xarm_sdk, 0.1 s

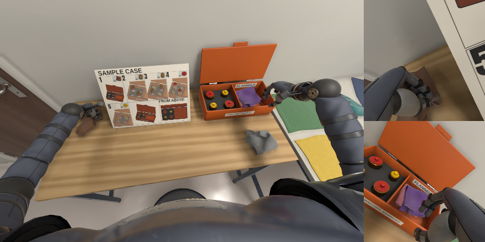R 482 -461 1025, 9 0 -100, 100 0 9, 30, tips 15 24 124, 24 69 125, 6 69 125, -10 40 66, -21 39 59. L 614 397 867, 1 0 -100, -95 -31 -1, 0, tips 15 -42 125, 25 -52 126, 6 -54 125, -10 -40 60, -21 -40 54. Base. Head -8 58. Camera 117 -10 1526, 52 -7 -85, -14 -99 0
right.set_servo_cartesian([482.0, -460.9, 1024.8, 174.7, 0.0, 90.0])
right.set_gripper_position(269)
right.move_thumb(15.0, 24.0, 124.0)
right.move_index(23.8, 69.4, 125.3)
right.move_middle(6.1, 69.5, 125.4)
right.move_ring(-9.9, 39.8, 66.0)
right.move_little(-21.5, 39.3, 59.3)
left.set_servo_cartesian([614.3, 397.0, 867.0, -179.6, -0.1, -72.1])
left.set_gripper_position(0)
left.move_thumb(14.7, -41.5, 124.6)
left.move_index(24.8, -52.5, 126.1)
left.move_middle(5.8, -54.1, 124.9)
left.move_ring(-9.6, -40.4, 59.5)
left.move_little(-20.8, -40.4, 54.5)
base.move(0.0, 0.0, 0.0)
head.move(-7.9, 58.1)

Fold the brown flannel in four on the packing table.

right.set_servo_cartesian([482.5, -460.5, 1024.8, 174.7, 0.0, 90.0])
right.set_gripper_position(272)
right.move_thumb(14.9, 24.1, 124.0)
right.move_index(23.8, 69.3, 125.2)
right.move_middle(6.1, 70.0, 125.1)
right.move_ring(-9.9, 40.2, 65.8)
right.move_little(-21.1, 38.9, 58.8)
left.set_servo_cartesian([612.6, 398.2, 869.9, -179.6, -0.1, -72.1])
left.move_thumb(21.4, -84.0, 98.8)
left.move_index(17.3, -29.7, 114.5)
left.move_middle(4.6, -35.0, 113.3)
left.move_ring(-9.6, -41.4, 56.5)
left.move_little(-20.8, -40.4, 52.5)
base.move(0.2, 0.0, 0.0)
